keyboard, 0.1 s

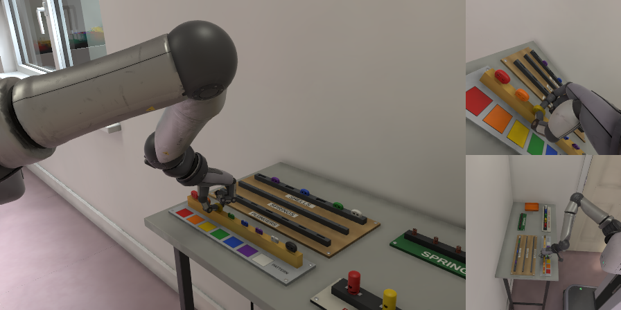R -48 451 823, 8 100 6, 82 -10 56, 0, tips 14 28 91, 15 46 93, 6 36 57, -8 35 50. Base. Camera 1265, -2 38 93, 100 5 0

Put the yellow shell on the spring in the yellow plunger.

> z5 thumb 0 -2 0 index -1 2 0
